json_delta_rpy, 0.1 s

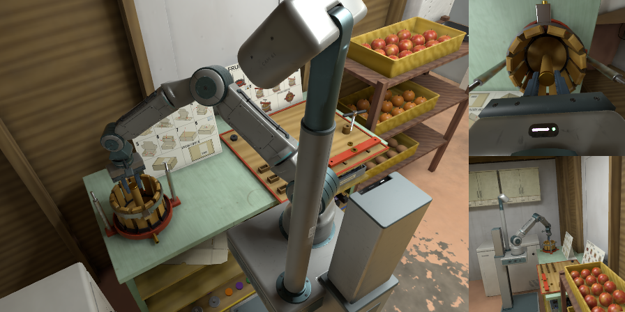R 493 407 168, 0 0 -100, -7 100 0, 30. Base. Camera -379 450 1005, 66 -33 -67, -49 -87 -5

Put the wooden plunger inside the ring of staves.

{"arm": {"position": {"x": 0.0, "y": -0.7, "z": -1.3}, "grip": 0.40}}
